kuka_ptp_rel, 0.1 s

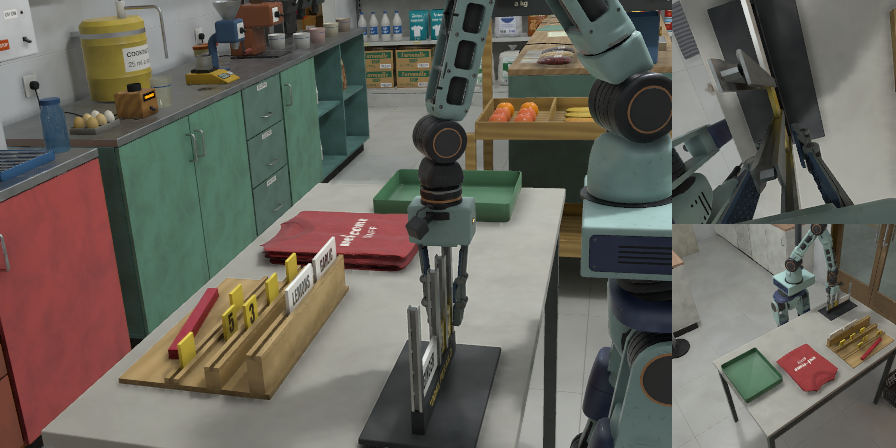R joints -25 26 3 139 -3 15 122, 306 148 923, 0 1 -100, 100 -2 0, 28. Torso joints 447. Base. Camera 90 1330 1498, 29 -90 -33, -96 -29 -7

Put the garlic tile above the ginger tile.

PTP_REL {A1 0.17, A2 -1.48, A3 0.19, A4 -0.31, A5 0.27, A6 1.82, A7 -0.24}
